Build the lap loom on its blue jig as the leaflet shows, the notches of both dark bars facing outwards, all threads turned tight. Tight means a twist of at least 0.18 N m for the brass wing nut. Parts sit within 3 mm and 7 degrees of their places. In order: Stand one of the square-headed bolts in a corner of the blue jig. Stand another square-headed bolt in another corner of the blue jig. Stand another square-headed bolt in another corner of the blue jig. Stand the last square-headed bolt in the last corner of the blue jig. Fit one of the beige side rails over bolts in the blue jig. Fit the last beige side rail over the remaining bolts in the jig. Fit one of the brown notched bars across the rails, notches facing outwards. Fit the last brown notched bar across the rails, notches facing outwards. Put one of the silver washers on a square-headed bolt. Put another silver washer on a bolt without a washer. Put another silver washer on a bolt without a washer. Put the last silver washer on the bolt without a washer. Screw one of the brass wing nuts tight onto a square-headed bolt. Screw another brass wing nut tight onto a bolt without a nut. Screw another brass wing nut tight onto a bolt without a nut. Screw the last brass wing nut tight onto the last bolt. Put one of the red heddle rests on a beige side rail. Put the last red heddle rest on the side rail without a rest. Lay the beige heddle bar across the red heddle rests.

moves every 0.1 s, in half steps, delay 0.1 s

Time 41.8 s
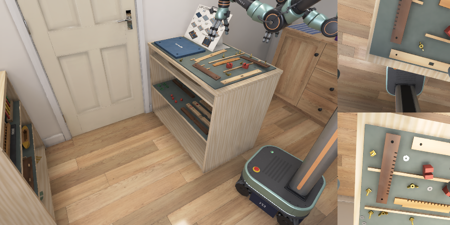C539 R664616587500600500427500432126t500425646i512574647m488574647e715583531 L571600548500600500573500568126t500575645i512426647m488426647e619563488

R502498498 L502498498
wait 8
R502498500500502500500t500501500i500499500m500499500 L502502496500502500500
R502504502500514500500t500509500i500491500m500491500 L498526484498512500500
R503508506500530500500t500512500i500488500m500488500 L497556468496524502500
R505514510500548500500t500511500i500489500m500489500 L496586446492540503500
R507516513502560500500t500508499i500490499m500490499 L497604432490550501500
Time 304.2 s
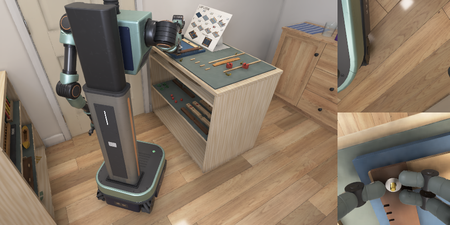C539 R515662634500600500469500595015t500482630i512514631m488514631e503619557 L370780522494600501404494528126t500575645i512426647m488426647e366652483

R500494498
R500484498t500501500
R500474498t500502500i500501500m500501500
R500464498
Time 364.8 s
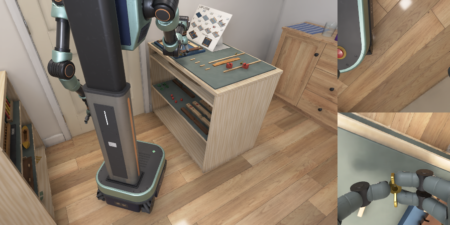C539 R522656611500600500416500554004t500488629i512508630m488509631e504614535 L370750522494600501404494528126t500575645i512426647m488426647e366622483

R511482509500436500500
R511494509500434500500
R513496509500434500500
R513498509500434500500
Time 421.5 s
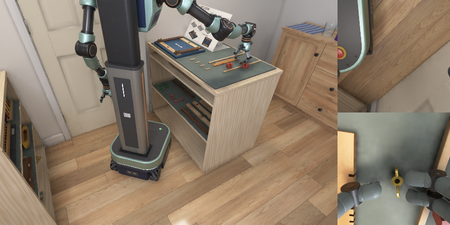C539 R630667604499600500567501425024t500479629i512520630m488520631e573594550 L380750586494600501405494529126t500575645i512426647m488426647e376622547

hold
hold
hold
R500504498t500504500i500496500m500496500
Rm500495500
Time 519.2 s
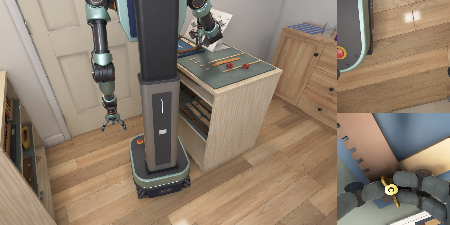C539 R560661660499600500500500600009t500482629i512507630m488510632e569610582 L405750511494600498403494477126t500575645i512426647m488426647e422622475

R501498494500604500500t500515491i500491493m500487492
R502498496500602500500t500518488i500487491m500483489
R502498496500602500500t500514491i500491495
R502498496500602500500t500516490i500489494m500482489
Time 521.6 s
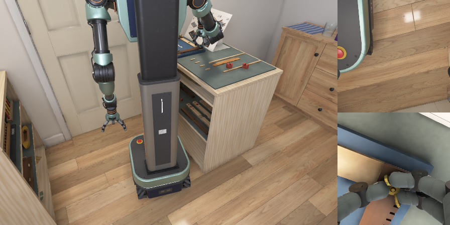C539 R561661660500600501583501444003t500487629i512504629m488509632e570610581 L405750511494600498403494477126t500575645i512426647m488426647e422622475

R498498496500522500500t500511493i500492494m500485490
R500498496500528500500t500512493m500484490
R498498496500528500500t500514492i500491493m500483489
R498498496500528498500t500516490i500490492m500481487
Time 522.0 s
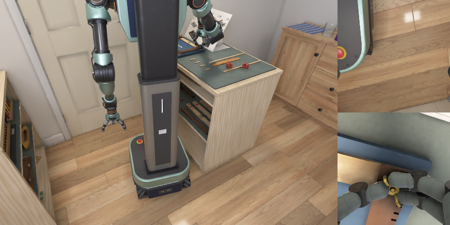C539 R561661660499600501573501432003t500486629i512503629m488509632e570610581 L405750511494600498403494477126t500575645i512426647m488426647e422622475

R498498496500524498500t500517489i500489491
R498498496500518500500
R498498496500514500500
R498498496500510500500
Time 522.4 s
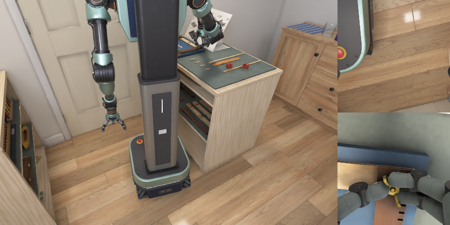C539 R561661660500600501563501422003t500486629i512503629m488510632e570610581 L405750511494600498403494477126t500575645i512426647m488426647e422622475

R498498498500510500500
R498498498500510500500
R498498498500510500500
R498498498500510498500
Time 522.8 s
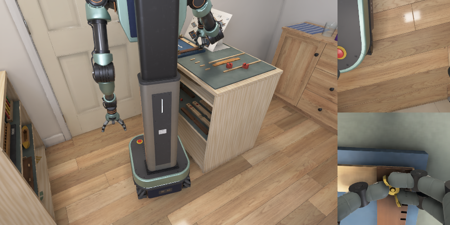C539 R561661660500600501558501418003t500487629i512503629m488510632e570610581 L405750511494600498403494477126t500575645i512426647m488426647e422622475

R498498496500510498500
R498498496500510500500
R498498498500508500500
R498498498500508500500
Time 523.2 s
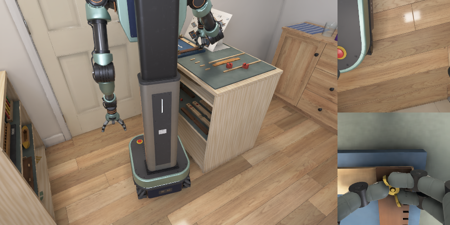C539 R561661660500600501553501415003t500486629i512503629m488510632e570610581 L405750511494600498403494477126t500575645i512426647m488426647e422622475

R498498498500510500500
R498498498500510500500
R498498496500510498500
R498498496500510498500
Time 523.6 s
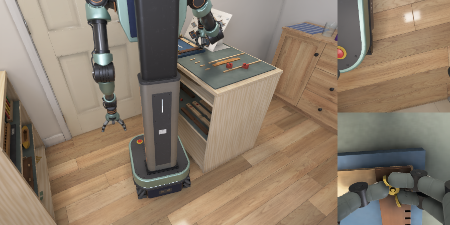C539 R561661660500600501548501412003t500486629i512503629m488510632e571610581 L405750511494600498403494477126t500575645i512426647m488426647e422622475

R498498498500510500500
R498498498500510500500
R498498498500510500500t500516490m500480486
R498498498500510500500
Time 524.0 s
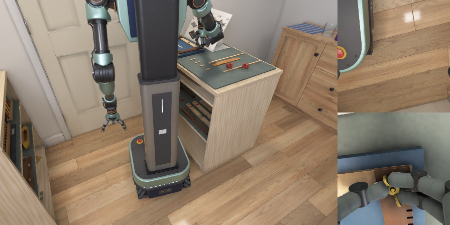C539 R561661660500600501543501410003t500486629i512503628m488510632e571610581 L405750511494600498403494477126t500575645i512426647m488426647e422622475

R498498498500510500500
R498498498500510498500
R498498498500510498500
R498498498500510500500
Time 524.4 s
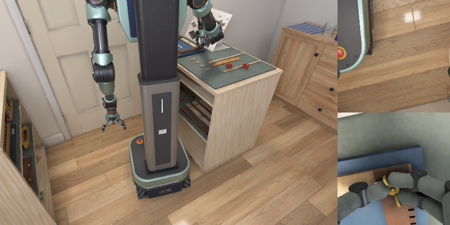C539 R561661660500600501538501407003t500486629i512503628m488510632e570610581 L405750511494600498403494477126t500575645i512426647m488426647e422622475

R498498498500510500500
hold
R498498498500500500500
hold
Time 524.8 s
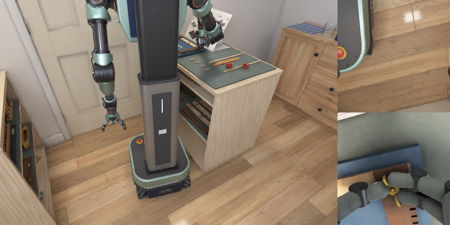C539 R561661660500600501534501406003t500486629i512503628m488510632e571610581 L405750511494600498403494477126t500575645i512426647m488426647e422622475

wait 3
Rt500515492i500490492m500482488
Rt500507497i500495497m500491495
Rt500499500i500501500m500499500
Rt500498500i500502500m500501500
R498498498t500497500i500504500m500503500
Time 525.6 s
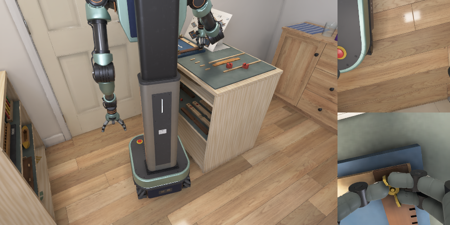C539 R561661660500600501535501406003t500486629i512503629m488510632e571610580 L405750511494600498403494477126t500575645i512426647m488426647e422622475

Rt500496499i500505500m500503499
Rt500493501i500512501m500508499
Rt500495500m500507498
Rt500500501i500509502m500505499
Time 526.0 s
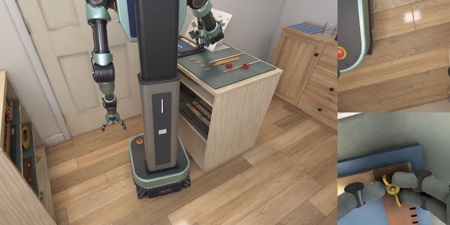C539 R561661660500600501535501406013t500481629i512508629m488514632e571610581 L405750511494600498403494477126t500575645i512426647m488426647e422622475

Rt500502500m500501499
Rm500499500
R500492498
R500482498i500501500
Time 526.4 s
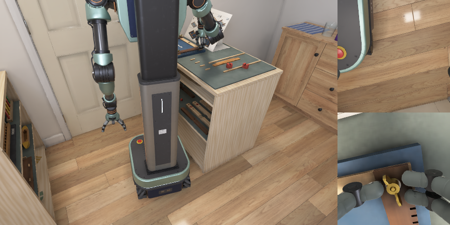C539 R561661660500600501534501406020t500481630i512517630m488519630e570610581 L405750511494600498403494477126t500575645i512426647m488426647e422622475

R500472498
R500466498
R500466498
R500472498
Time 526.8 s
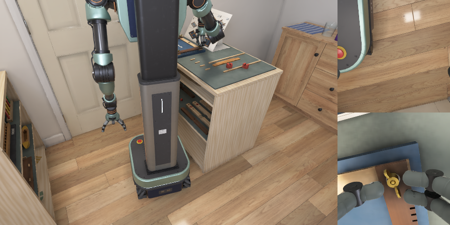C539 R561657660500600501534501406020t500481629i512517630m488518631e572609581 L405750511494600498403494477126t500575645i512426647m488426647e422622475

R500482498
hold
hold
hold
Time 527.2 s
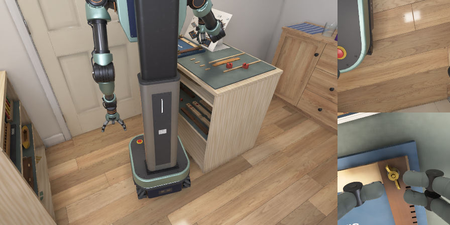C539 R561653660500600501534501406020t500481629i512518630m488518631e573608582 L405750511494600498403494477126t500575645i512426647m488426647e422622475

R500496498 L500498498
R500486498e500488500 L500486498e500488500
R500468498e500470500 L500470498e500470500
R500452498e500456500 L500454500e500456498
R500444498e502452502 L500446500e501452494
